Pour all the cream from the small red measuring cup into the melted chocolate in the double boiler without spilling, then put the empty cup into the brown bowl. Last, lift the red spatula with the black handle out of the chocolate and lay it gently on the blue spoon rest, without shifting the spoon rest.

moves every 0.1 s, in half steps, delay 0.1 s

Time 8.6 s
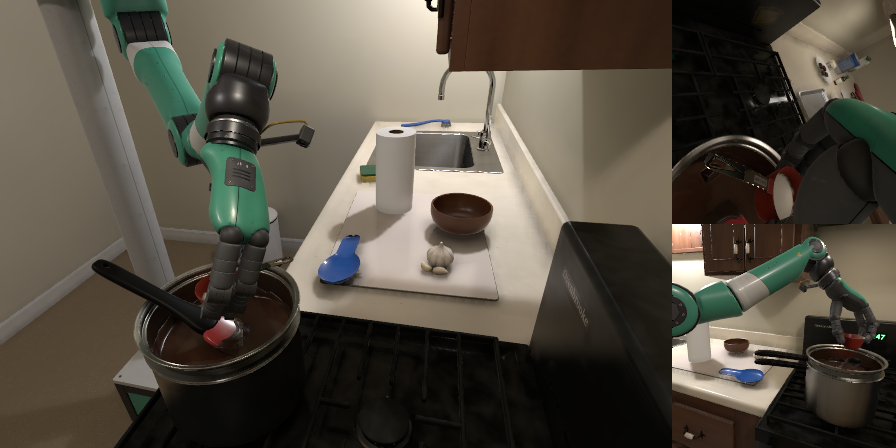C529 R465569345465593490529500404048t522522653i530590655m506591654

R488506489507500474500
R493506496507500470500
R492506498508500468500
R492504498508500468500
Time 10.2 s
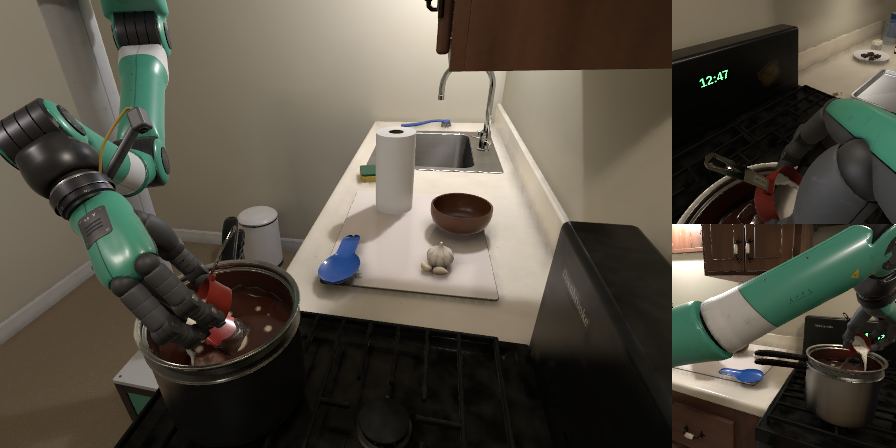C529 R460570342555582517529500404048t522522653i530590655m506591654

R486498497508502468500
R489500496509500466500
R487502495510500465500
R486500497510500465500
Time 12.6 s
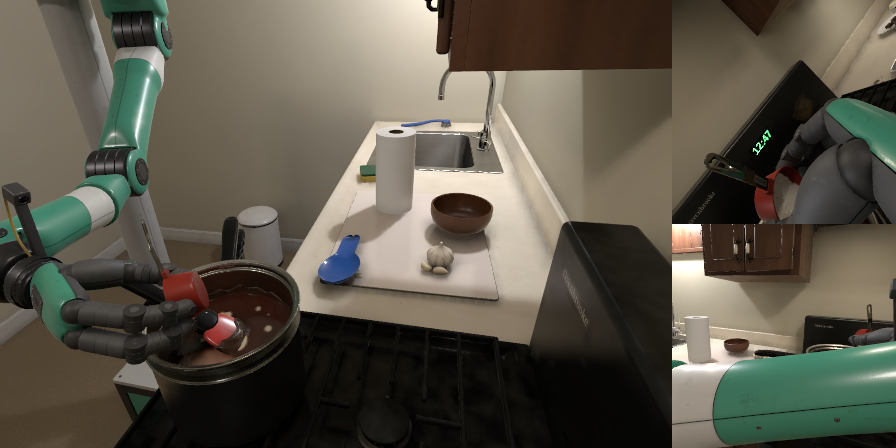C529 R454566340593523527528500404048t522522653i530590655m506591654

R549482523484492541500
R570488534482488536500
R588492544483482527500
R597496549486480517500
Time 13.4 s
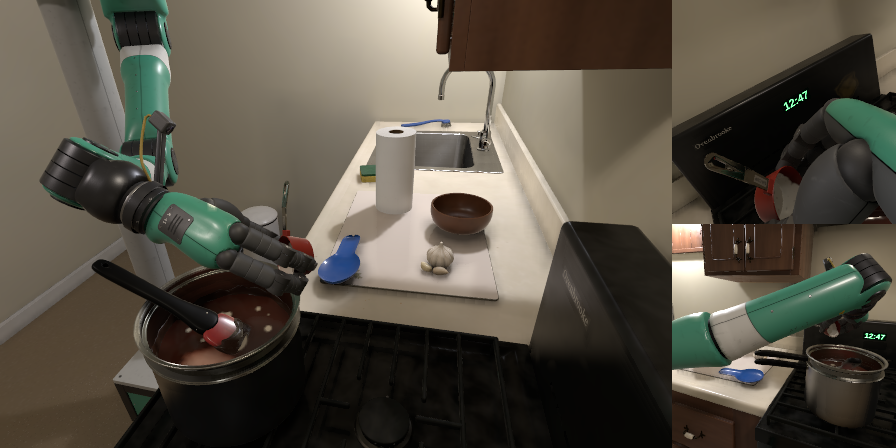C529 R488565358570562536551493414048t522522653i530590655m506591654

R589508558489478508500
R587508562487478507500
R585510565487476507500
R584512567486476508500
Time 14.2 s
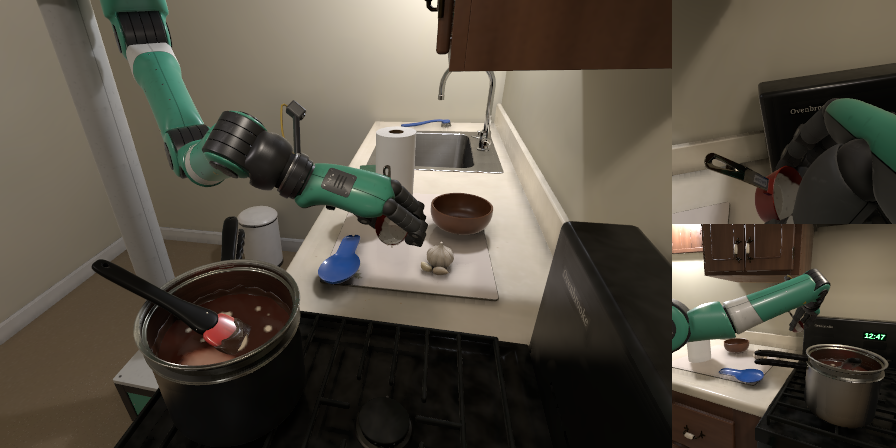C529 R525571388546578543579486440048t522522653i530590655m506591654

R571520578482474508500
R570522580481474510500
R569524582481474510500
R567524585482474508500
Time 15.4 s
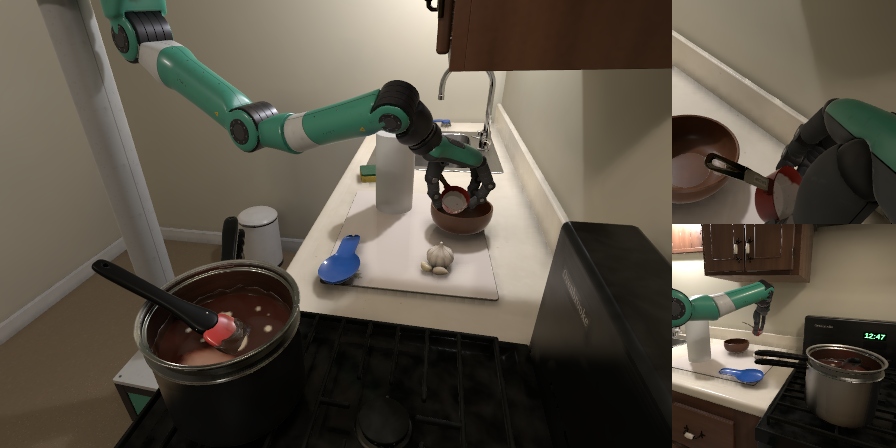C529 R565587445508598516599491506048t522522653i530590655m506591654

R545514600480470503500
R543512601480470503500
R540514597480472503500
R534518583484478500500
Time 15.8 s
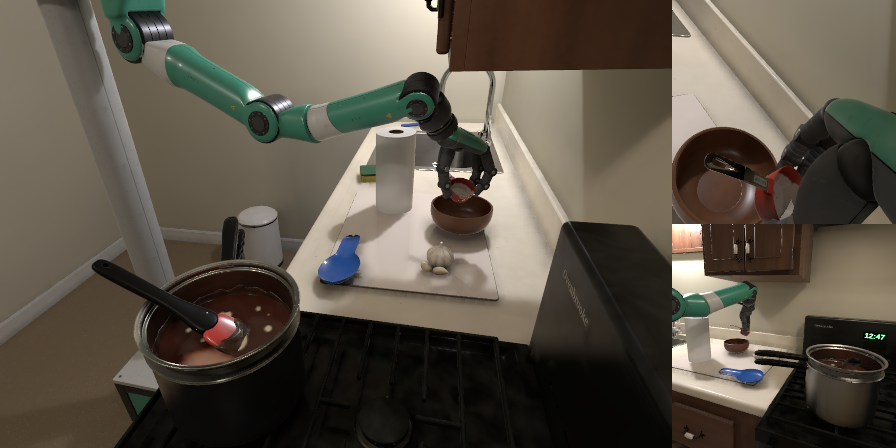C529 R575591466504600502595496530048t522522653i530590655m506591654

R526522565488484500500
R513528535495490502500
R505532512498496499500
R501522503
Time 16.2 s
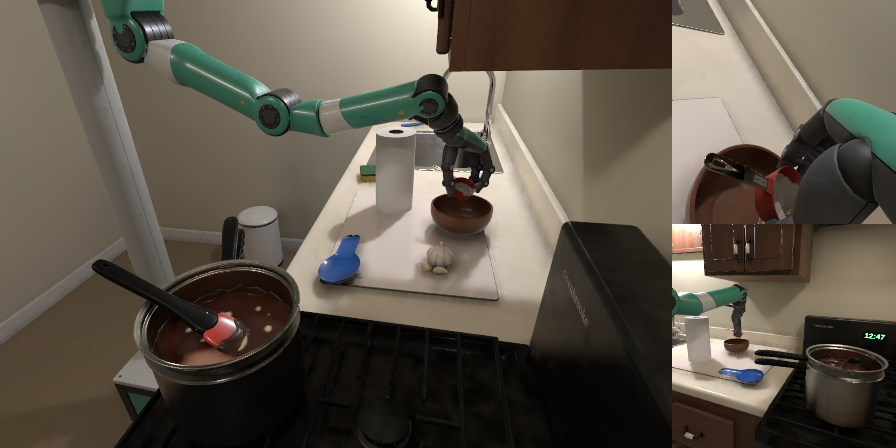C529 R579597478503600494592500540048t522522653i530590655m506591654

hold
hold
hold
R500512500
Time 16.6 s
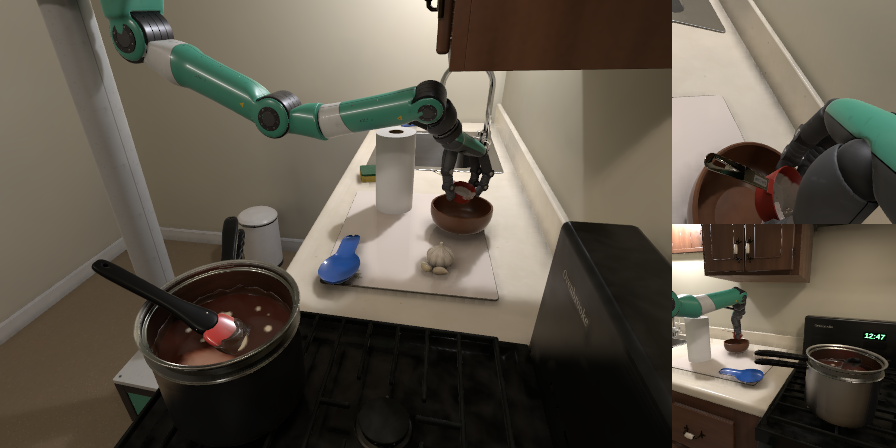C529 R579598478504600494592499540048t522522653i530590655m506591654

R502528501
R503542504
R503548504
R501550503
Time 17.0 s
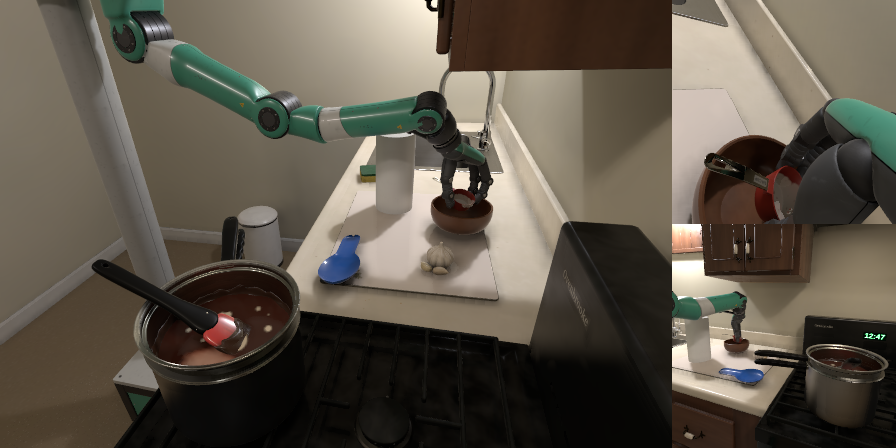C529 R580605478504600494592499540048t522522653i530590655m506591654

R502546501
R500536500
R500524500t501509499i499494499m501496499
R500512500t500503500i500498500m500499500
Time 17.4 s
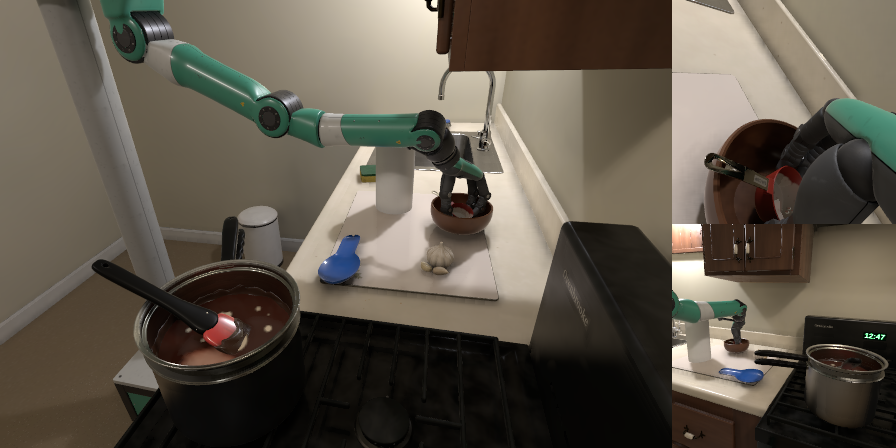C529 R580615479504600494592499540049t522522653i530590655m506591654

R500504500t500499500i500501500m500501500
Rt500499500i500501500
Rt500498500i500502500m500502500
Rt500498500i500502500m500503500
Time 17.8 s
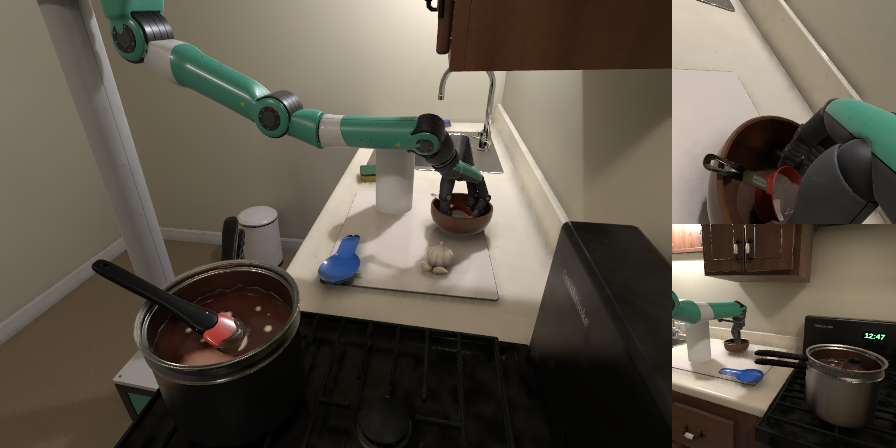C529 R580616479504600494592499540052t522520654i530592655m506592655

Rt500496500i500504500m500504500
hold
Rt500498500
Rt500502500i500502500m500502500
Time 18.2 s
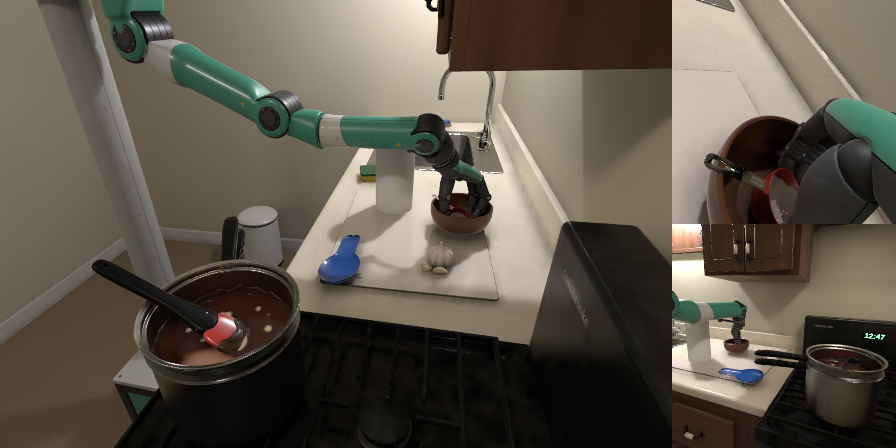C529 R580616479504600494592499540060t522516654i530596655m506596655

hold
Rm500501500
hold
hold
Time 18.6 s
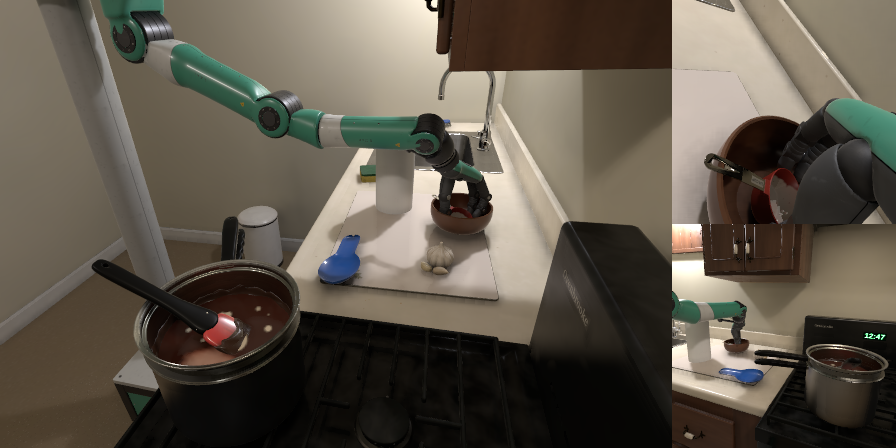C529 R580616479504600494592499540059t522518654i530597655m506597655

R500478500t499499500i500502500m500502500
R500452500
R499426497
R497414494498498504500
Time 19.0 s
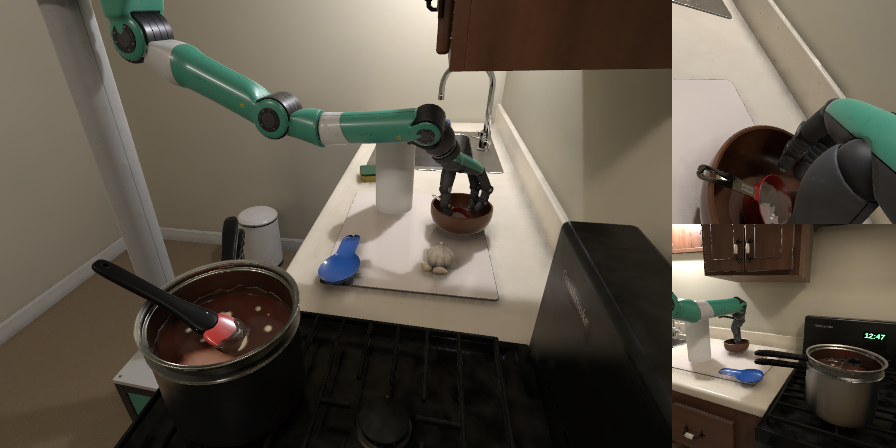C529 R580609479504600494592499540061t521517654i530599655m506599655

R482426479492494507500
R467452461486488508500t500503500i500497500m500497500
R449484442480484512500t500509500i500491500m500491500
R440504430473480515500t500512500i500488500m500488500
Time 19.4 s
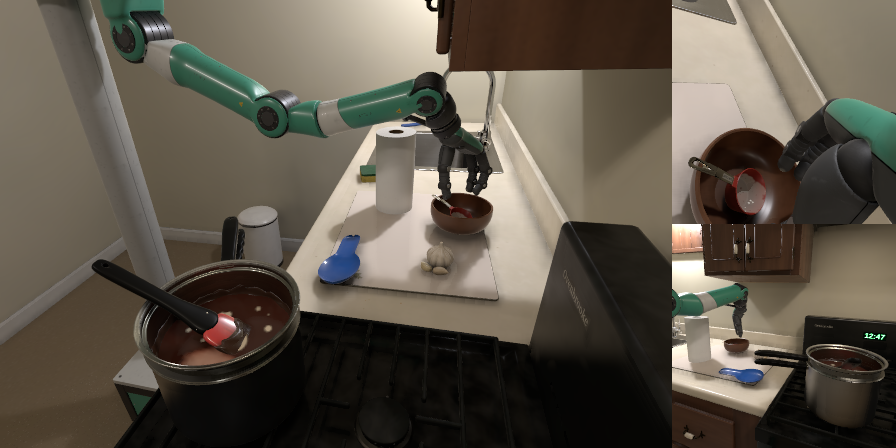C529 R574595472501599486589506546058t521519654i530597655m506597655

R435512423470478518500t500504499i500498499m500499499
R434508420470480518500i500498500m500498500
R432504421472482519500t500503500i500497500m500496500
R433498419472482517500t500503500i500496500m500497500
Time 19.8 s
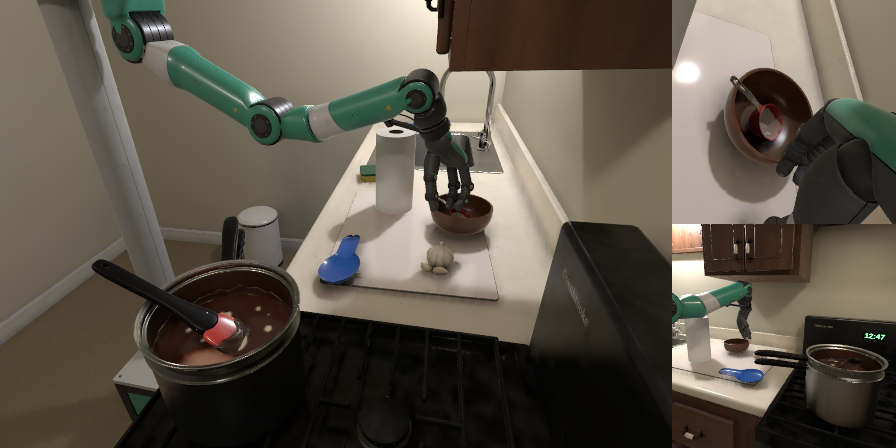C529 R560596454493593464579527555045t521525653i530590655m506591655

R434494420474482518500t500500501i500498500m500498500
R433488419474484518500t500499500
R435482419474486518500t500505499i500497499m500498499
R435478419477488517500t500503500i500499500m500499500
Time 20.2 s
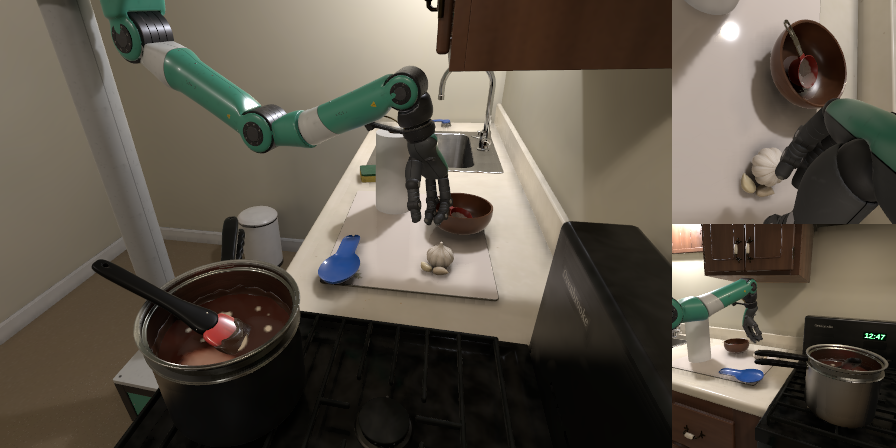C529 R545594436489583446568546557039t521527653i530587655m506587655

R436476421477488517500t500503500i500498500m500499500
R433474422477490517500t500505499i500496500m500498500
R432472424479490518500t500499500i500501500m500500501
R431468426479490518500m500501500
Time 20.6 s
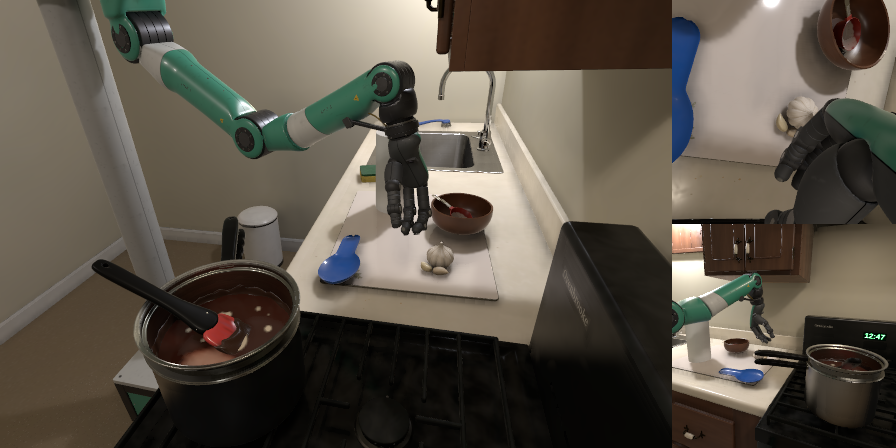C529 R530588418485572432556563553031t522533653i530583654m506585654

R429466429480492519500m500501500
R427466433480494519500
R425466433480494519500
R424464435482494520500
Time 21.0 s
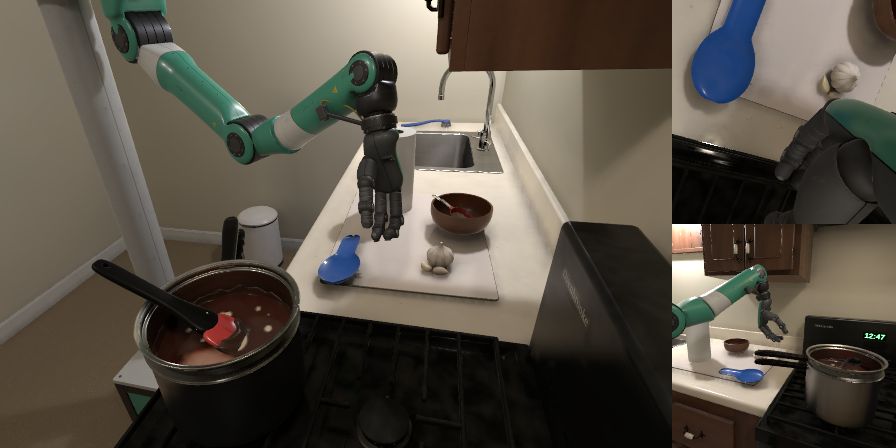C529 R514579402481559421544577547036t521530653i530586654m506586654

R423462437484496521500
R420462442484496521500
R418462446484496521500
R414464448486498522500
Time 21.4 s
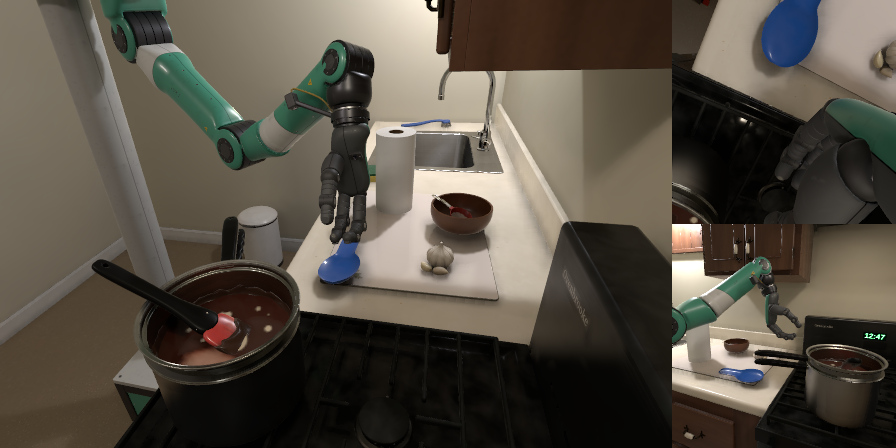C529 R497570388477546414531587538036t521530653i530586654m506586654

R411464453486500525500
R410462457488500525500
R409464461488500525500
R406468464490500526500
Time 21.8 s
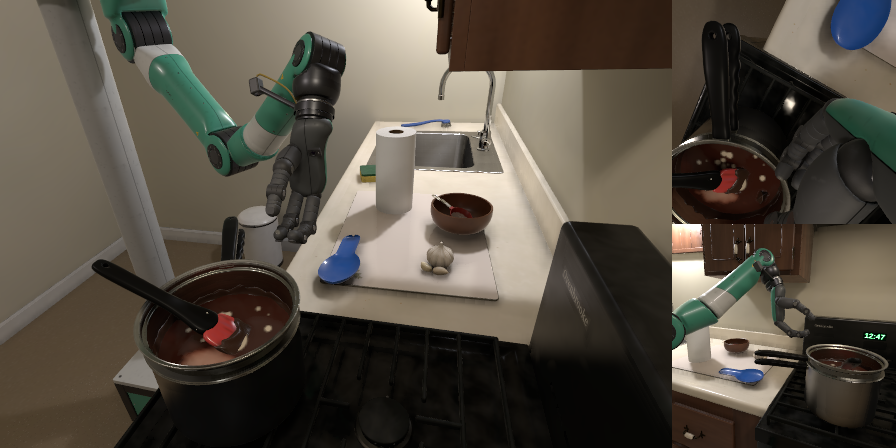C529 R477561378472533410515594530036t521530653i530586654m506586654

R402474471492502527500
R398480478493502530500
R395490488495502534500
R399504497499502536500
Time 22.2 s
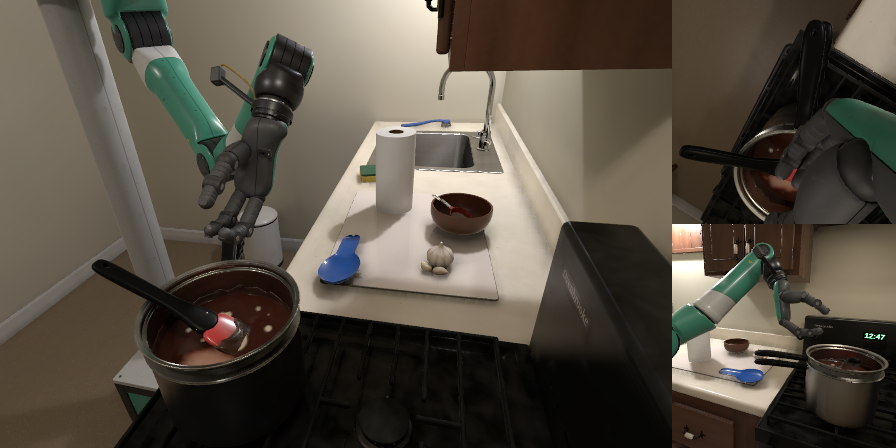C529 R455556372466522408494597525036t521530653i530586654m506586654

R409532512502502538500
R423556524505500537500
R442564523508500532500
R457558513507500524500
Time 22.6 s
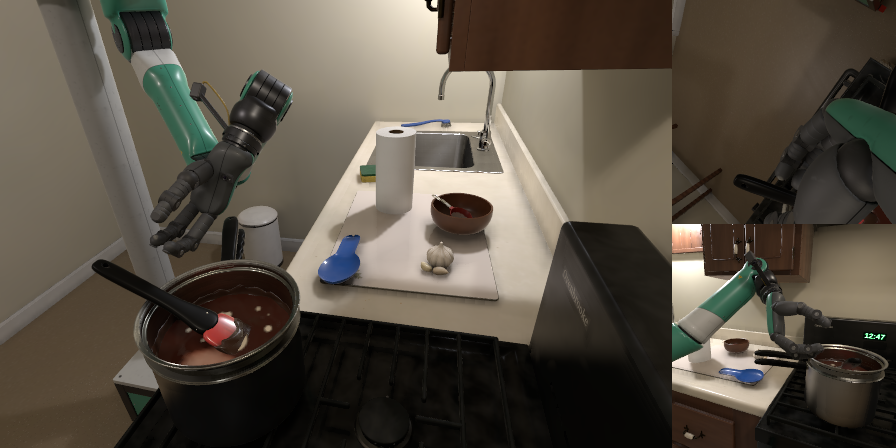C529 R436563375462514409470591527036t521530653i530586654m506586654

R471540491504500514500
R480520475502500505500
R490508481
hold
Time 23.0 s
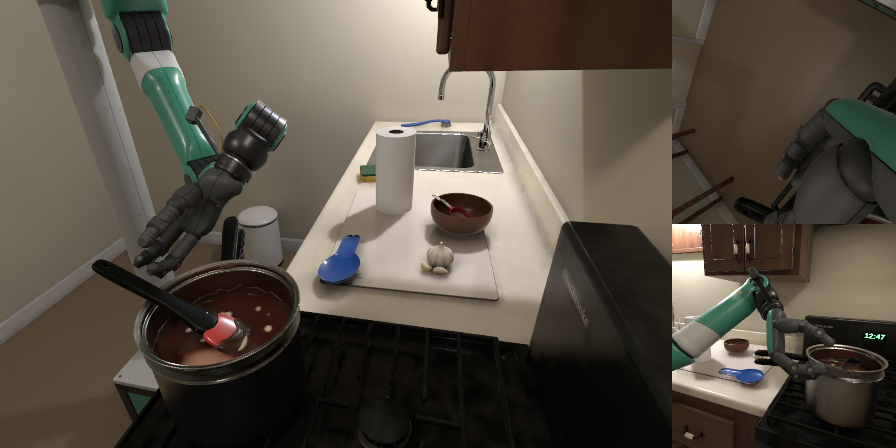C529 R430571373461513409461587529036t521530653i530586654m506586654

hold
R495498488501500503500t500501500
R489498474501502503500t500504500i500498500m500499500
R485500465501502503500t500501500i500499500
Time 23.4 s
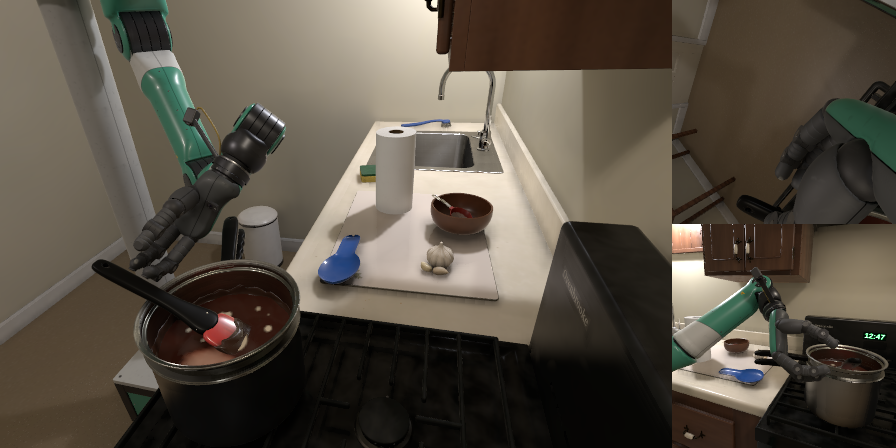C529 R429571371461513409460587530036t521530653i530586654m506586654

R485502462501502503500t500503500i500498500m500499500
R485504465t500501500m500498500
R489504474t500503500i500498500m500499500
R493500487t500507498i500495499m500497499
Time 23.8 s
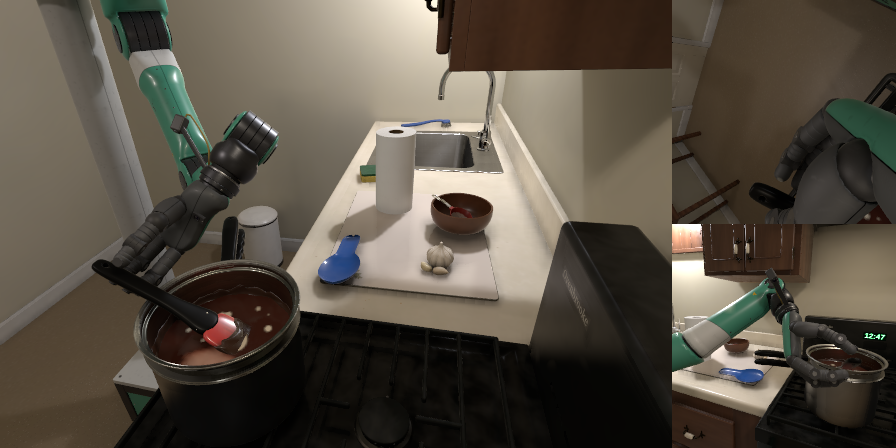C529 R425571363459513410460586531031t522533653i530584654m506585654

Rt500499500i500499500m500499500
hold
Rt500499501i500500501m500498501
Rt500503500i500496500m500495500
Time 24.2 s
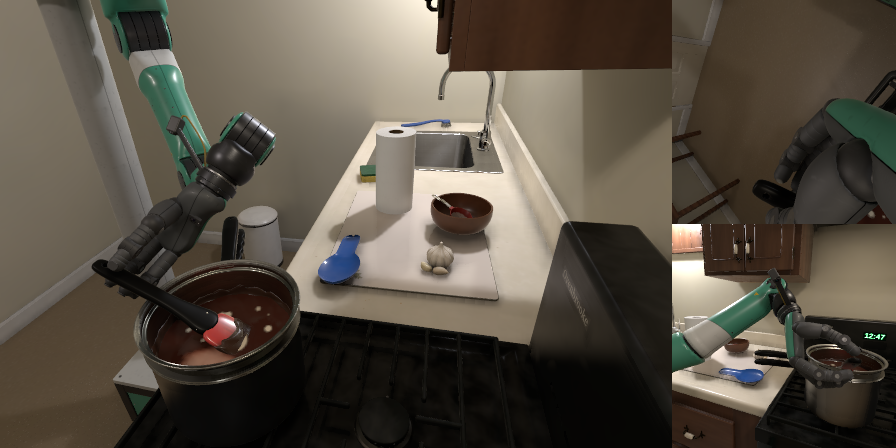C529 R425571362459513410460586531029t522534653i530582654m506583654

Rt500504500i500495500m500495500
Rt500504500i500495500m500495500
Rt500503500i500495500m500495500
Rt500503500i500495500m500495500
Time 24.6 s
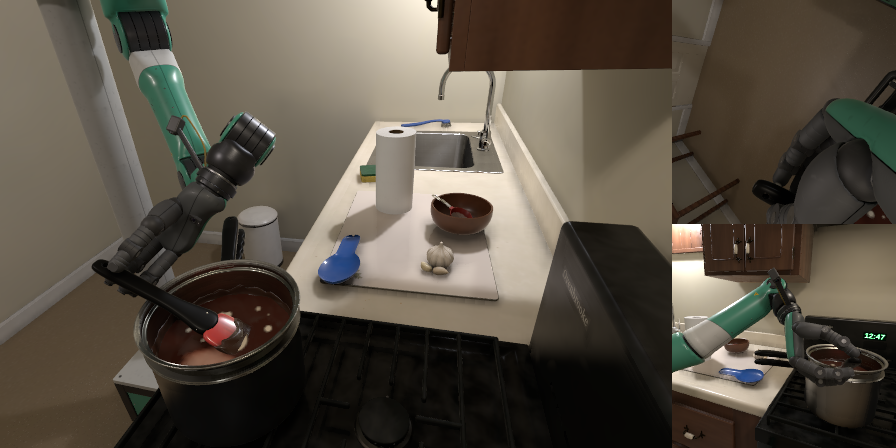C529 R425571362459513410460586531018t522538653i530577655m506577655

Rt500504500i500495500m500495500
Ri500495500m500495500
Rt499504500i500494500m500495500
Rt500501500i500499500m500499500
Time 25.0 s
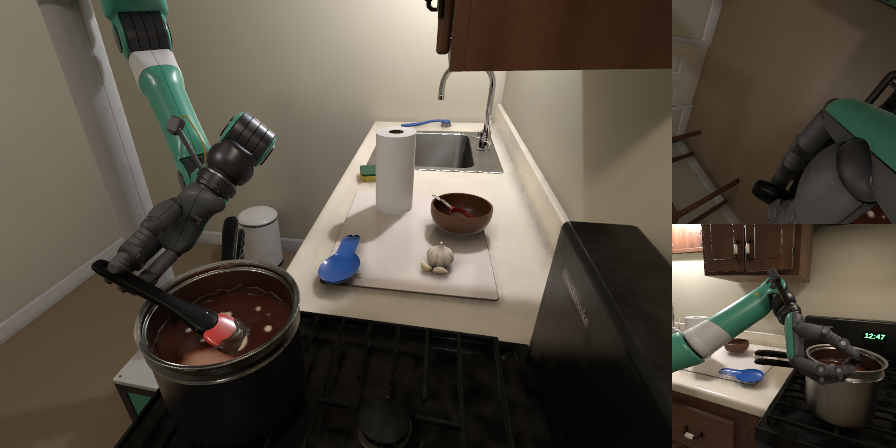C529 R425571362459513410460586531010t522541653i530571655m506571655

Rt501511497i500494497m500497498
Rt502522492i500488494m500494496
Rt503528489i499483492m500491495
Rt503526490i499484493
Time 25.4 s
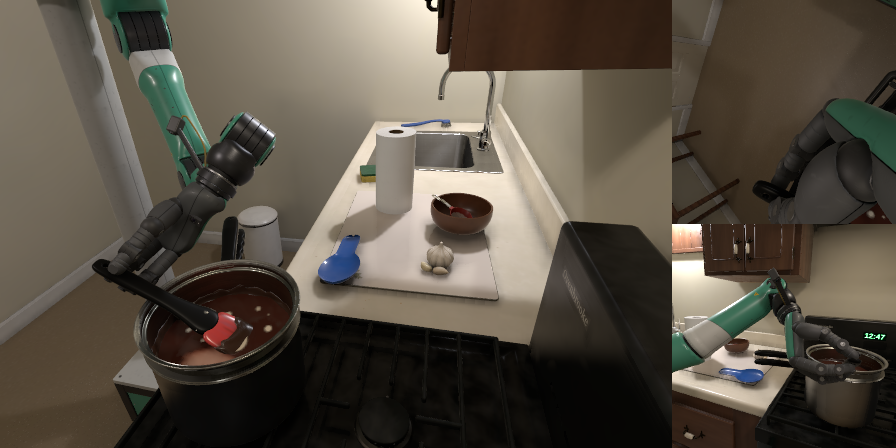C529 R425571362459513410460586531005t522544653i530569654m506570654

Ri500484494
Rm501492497
hold
R500498500
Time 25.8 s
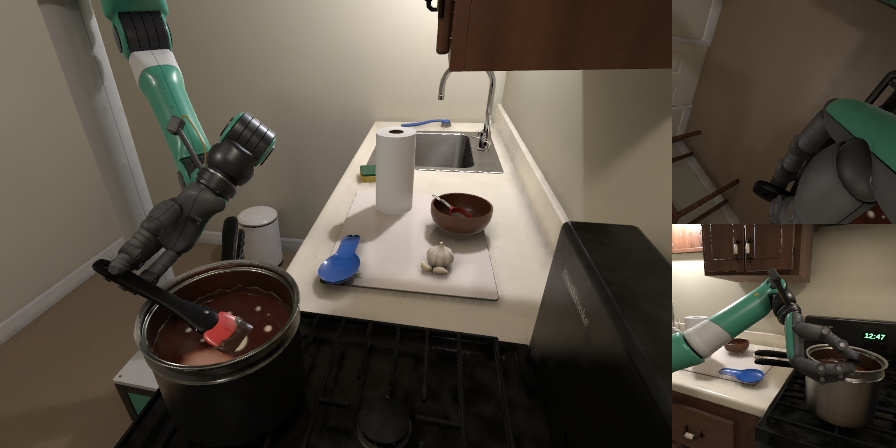C529 R425571362459513410460586531003t522545652i531568654m506569654

R495488502
R489478503
R487468502
R487460502
